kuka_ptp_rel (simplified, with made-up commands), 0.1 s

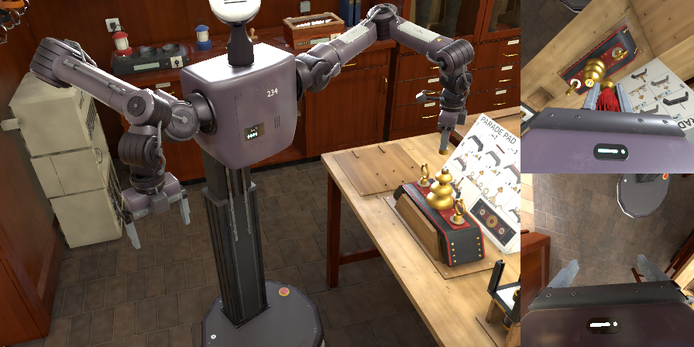R joints 28 136 -15 134 -73 41 122, 283 -393 408, 0 0 -100, 0 100 0, 110. L joints 1 107 -4 102 -83 16 130, 377 501 304, 0 0 -100, -45 89 0, 28. Torso joints 836. Base. Camera 1049 -623 1061, -69 45 -57, 59 81 -7

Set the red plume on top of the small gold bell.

R: PTP_REL {A1 0.07, A2 -0.03, A3 -0.05, A4 0.10, A5 0.01, A6 -0.06, A7 0.06}
L: PTP_REL {A1 -4.34, A2 3.23, A3 2.62, A4 -0.85, A5 2.34, A6 2.58, A7 3.85}
L: GRIP(0.2)
